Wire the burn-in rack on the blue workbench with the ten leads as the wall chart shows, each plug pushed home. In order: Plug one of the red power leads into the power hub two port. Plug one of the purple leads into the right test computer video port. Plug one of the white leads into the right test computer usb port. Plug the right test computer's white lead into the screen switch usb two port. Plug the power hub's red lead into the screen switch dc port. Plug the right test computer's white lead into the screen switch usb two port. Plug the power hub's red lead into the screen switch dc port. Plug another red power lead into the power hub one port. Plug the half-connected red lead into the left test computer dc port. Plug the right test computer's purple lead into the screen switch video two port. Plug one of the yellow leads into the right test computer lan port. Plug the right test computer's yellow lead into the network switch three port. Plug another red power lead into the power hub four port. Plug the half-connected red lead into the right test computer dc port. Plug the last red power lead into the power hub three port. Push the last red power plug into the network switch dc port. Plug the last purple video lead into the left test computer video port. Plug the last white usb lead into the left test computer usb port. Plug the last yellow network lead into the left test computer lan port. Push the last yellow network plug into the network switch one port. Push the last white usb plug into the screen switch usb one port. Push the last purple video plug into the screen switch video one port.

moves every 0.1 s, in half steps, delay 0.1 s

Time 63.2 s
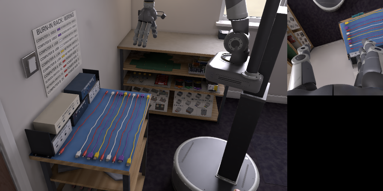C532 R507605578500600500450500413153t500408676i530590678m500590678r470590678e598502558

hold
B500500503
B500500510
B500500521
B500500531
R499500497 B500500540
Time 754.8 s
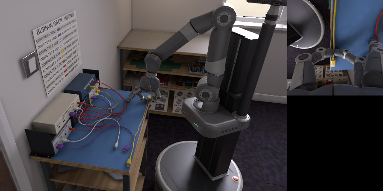C532 R509686537489599502402489515000t500485657i530603673m500505660r470604672e592558517

R500432500t500504498i500495502m500493496
R492432510
R480444527500500500500i500497501
R466466546499502502500i500496502
R455494559501502504500
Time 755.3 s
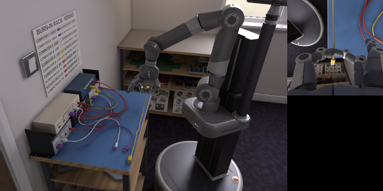C532 R503671545487599502402487515000t500485657i530596676m500505660r470600675e597558516

R462522559
R478546547i500499500
R492556535501502503500
R501558530
R504548527
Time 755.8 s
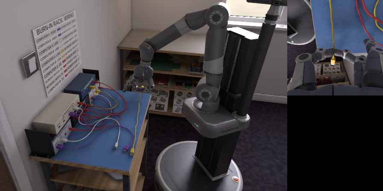C532 R499684556487599502402486516000t500485657i530594676m500505660r470600675e583558522

R506530527
R505514523
hold
hold
hold
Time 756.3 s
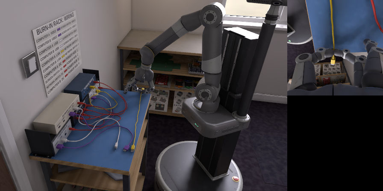C532 R500687560486599502402486516000t500485657i530594676m500505660r470600675e580558524

hold
hold
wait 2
R501500498
hold
hold
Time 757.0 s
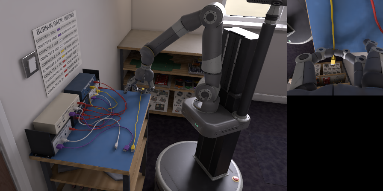C532 R500687560486599502402486516000t500485657i530594676m500505660r470600675e580558524

hold
R499500496
R499500491
R498500493
hold
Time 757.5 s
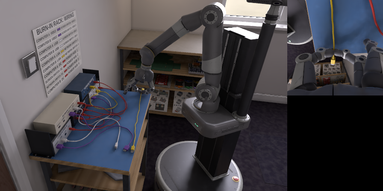C532 R500687558486599503402486516000t500485657i530594676m500505660r470600675e581558524

hold
Ri500501500
Rt500502499i500508496m500497497r500506496
Rt500498500i500517491m500506499r500513492
Rt500495501i500527483m500511500r500522485
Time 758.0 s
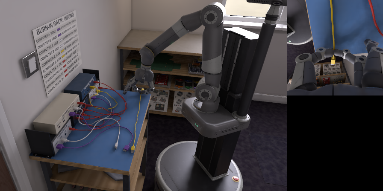C532 R500687558486599502402486516001t500484657i530606670m500509659r470609669e581558524

Rt500495501i500519487m500511500r500519486
Ri500513489m500508501r500510492
Ri500506495m500503501r500505496
hold
R500496500
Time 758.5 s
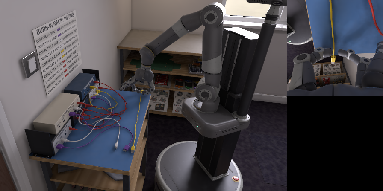C532 R500687558486599502402486516014t500480658i530625656m500518660r470623659e581558524

R502478501r500502498
R502460507499500497500
R507454530497500489500
R510460552498500480500r500503497
R510472554497500482500
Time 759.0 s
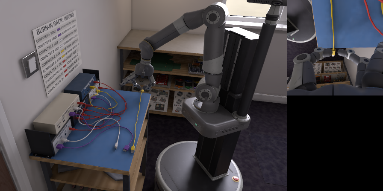C532 R501676566495600501401495516014t500480658i530625657m500517660r470622659e581558524

R508480540496500486500
R504490520499500491500
hold
hold
hold
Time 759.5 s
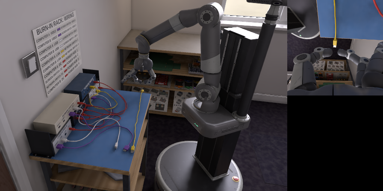C532 R502675570500600500401500516014t500480658i530625657m500517660r470622659e578559526

Rt500492508m500508507
Rt500472519m500531518
Rt500445520m500550519
Rt500439511m500557510
Rt500454500
Rt500474495m500524496
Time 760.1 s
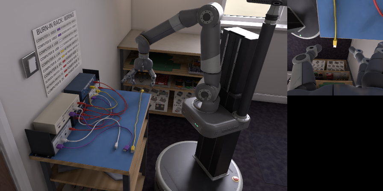C532 R502675570500600500401500516127t500424680i530625657m500574681r470622659e578559526

Rm500511497
hold
Rt500502500m500496500r500502498
R500500500502500501500t500511500m500488500
R501502498504500499500m500488500
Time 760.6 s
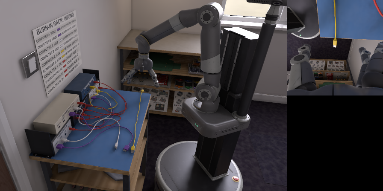C532 R502675570500600500401500516153t500411677i530625657m500586678r470622660e578559526

R501502498506500500500t500510499m500489499r500503497
R499502497508498501500t500508499m500489500
R499502496508498501500t500507499m500489500
R499504496510500501500t500506500m500488500
R501504498511500499500t500507500m500488500
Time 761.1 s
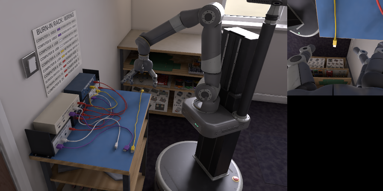C532 R502675569499600507401498515119t500425676i530625657m500567678r470621660e580558524

R501504496513500500500t500508500m500488500
R501506496513498500500t500509500m500488500
R499506496515498501500t500509500m500488500
R499506496515500501500t500509500m500488500
R500506494515500501500t500509500m500488500
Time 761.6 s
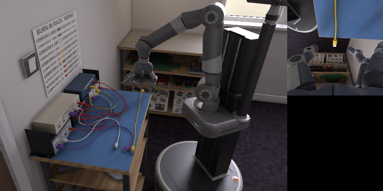C532 R502677569499598519401496514090t500436676i530625657m500549678r470621660e581558523

R500504494516498501500t500510500m500488500
R499506496516498501500t500510500m500488500
R501506496515500501500t500510500m500488500
R499506496515500501500t500511500m500488500
R499506496515500501500t500512500m500495500
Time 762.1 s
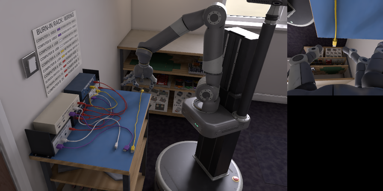C532 R502679568498594535401493513055t500451676i530625657m500529678r470621660e582558521

R499504496513500500500t500512500m500495500
R499504496510500501500t500512500m500497500
R499504496510500501500t500513500m500497500
R501504498510500501500t500513500
R501504498508500501500t500504499i500499500m500493498r500503497
